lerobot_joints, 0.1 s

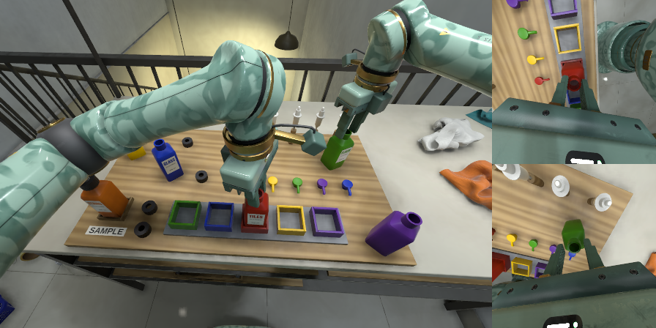R joints 105 40 -87 86 -128 117 -23, 575 -234 143, 0 0 -100, 49 -87 0, 37. L joints 87 12 -67 114 136 -136 -143, 384 -11 144, -4 -11 -99, -93 38 0, 23. Torso joints 235. Base. Head 2 50. Camera 189 2 464, 64 2 -77, 4 -100 0
{"right_j1.pos": 105.0, "right_j2.pos": 40.0, "right_j3.pos": -86.6, "right_j4.pos": 86.2, "right_j5.pos": -127.8, "right_j6.pos": 117.1, "right_j7.pos": -22.6, "right_grip.pos": 34, "left_j1.pos": 86.8, "left_j2.pos": 11.9, "left_j3.pos": -67.3, "left_j4.pos": 114.3, "left_j5.pos": 135.7, "left_j6.pos": -135.9, "left_j7.pos": -142.7, "left_grip.pos": 21, "t1.pos": 234.7, "forward.pos": 0.0, "left.pos": 0.0, "turn_left.pos": 0.0, "pan.pos": 2.0, "tilt.pos": 50.1}

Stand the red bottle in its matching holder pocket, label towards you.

{"right_j1.pos": 104.1, "right_j2.pos": 40.2, "right_j3.pos": -86.5, "right_j4.pos": 86.5, "right_j5.pos": -128.0, "right_j6.pos": 116.2, "right_j7.pos": -22.0, "right_grip.pos": 34, "left_j1.pos": 86.7, "left_j2.pos": 11.9, "left_j3.pos": -67.3, "left_j4.pos": 114.2, "left_j5.pos": 135.6, "left_j6.pos": -135.9, "left_j7.pos": -142.8, "left_grip.pos": 38, "t1.pos": 234.8, "forward.pos": 0.1, "left.pos": -0.2, "turn_left.pos": 0.0, "pan.pos": 2.0, "tilt.pos": 50.1}
